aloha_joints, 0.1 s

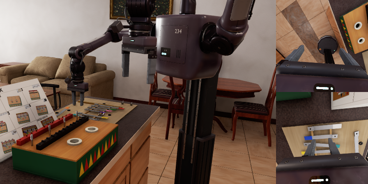R joints 95 93 -118 100 -68 -4 64, 340 -504 128, -1 0 -100, 54 -84 0, 38. L joints 143 32 -131 104 -72 40 152, 477 185 411, 0 0 -100, 0 -100 0, 110. Torso joints 922. Base. Camera 961 778 548, -62 -75 -24, -78 63 5
[2.494, 0.554, -2.291, 1.809, -1.252, 0.693, 2.654, 1.00, 1.657, 1.616, -2.057, 1.743, -1.180, -0.071, 1.115, 0.35, 0.922, 0.000, 0.000, 0.000]

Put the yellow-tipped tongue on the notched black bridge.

[2.493, 0.553, -2.292, 1.807, -1.252, 0.693, 2.653, 1.00, 1.601, 1.678, -2.072, 1.655, -1.099, -0.046, 0.969, 0.35, 0.922, 0.000, 0.000, 0.000]
